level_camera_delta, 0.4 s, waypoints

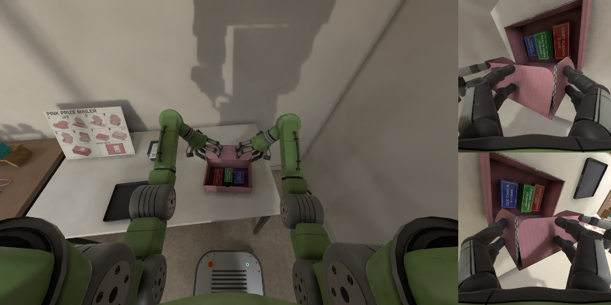R 76 595 447, -58 82 4, -81 -56 -19, 76, tips 19 -50 147, 18 41 147, -18 42 147, -18 -61 144. L -76 594 454, 57 82 -1, -79 56 26, 77, tips 19 53 146, 18 -40 147, -18 -41 146, -18 63 144. Base. Head 0 52. Camera 800, 0 79 61, 100 0 0

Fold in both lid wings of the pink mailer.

R503500499499500506497t500505500i500502500m500501500r500515502 L496501501498501494492t499491500i500499500m500499500r500484503 B500500500
